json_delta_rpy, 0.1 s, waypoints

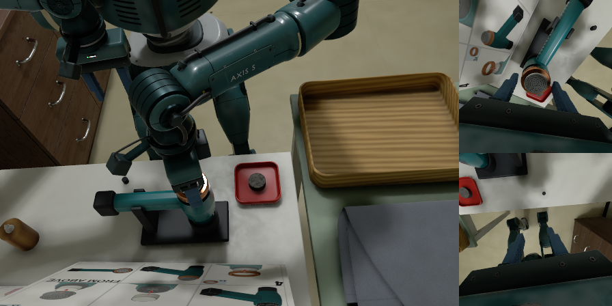R 296 -106 227, 0 -1 -100, 0 -100 1, 46. L 499 13 181, 0 0 -100, -99 -14 0, 68. Base. Camera 812 80 710, -56 1 -83, 16 98 -9

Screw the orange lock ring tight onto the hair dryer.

{"right": {"position": {"x": 0.3, "y": 0.0, "z": -0.1}, "rotation": {"roll": 0.7, "pitch": -0.3, "yaw": 0.0}}, "left": {"position": {"x": -0.3, "y": 0.8, "z": -12.0}, "rotation": {"roll": 0.3, "pitch": 0.1, "yaw": -0.3}}, "base": {"forward": -0.1, "left": 0.0, "turn_left": 0.0}}
